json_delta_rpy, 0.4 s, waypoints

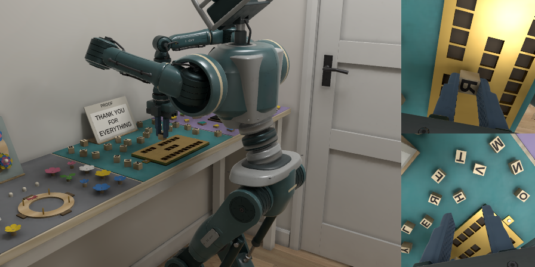R 461 -142 165, -1 -1 -100, -52 -85 1, 36. L 343 15 68, 1 0 -100, -100 -1 -1, 23. Base. Camera -713 1284 609, 54 -78 -31, -82 -57 0

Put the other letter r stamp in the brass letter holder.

{"right": {"position": {"x": 26.5, "y": 63.9, "z": -98.7}, "rotation": {"roll": 0.0, "pitch": -0.2, "yaw": -32.3}}, "left": {"position": {"x": -24.4, "y": 3.9, "z": -9.8}, "rotation": {"roll": 0.0, "pitch": 0.4, "yaw": -0.1}, "grip": 0.12}, "base": {"forward": -0.2, "left": 0.0, "turn_left": 0.0}}
